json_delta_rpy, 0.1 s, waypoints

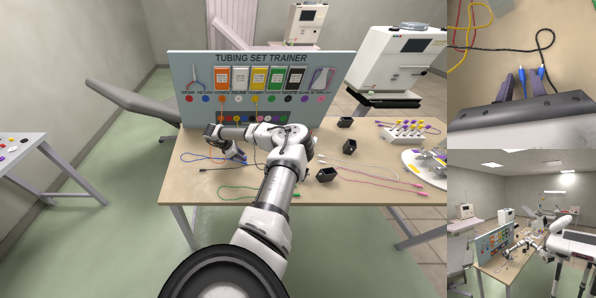R 807 -99 16, 8 -67 -74, -99 -11 0, 32. Base. Head 0 45. Camera 251 0 624, 71 0 -71, 0 -100 0

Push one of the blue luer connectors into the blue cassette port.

{"arm": {"position": {"x": -0.5, "y": 0.2, "z": -1.5}, "rotation": {"roll": 0.1, "pitch": 0.0, "yaw": 0.0}, "grip": 0.00}, "base": {"forward": -0.1, "left": 0.4, "turn_left": 0.0}, "head": {"pan": 0.1, "tilt": 0.0}}
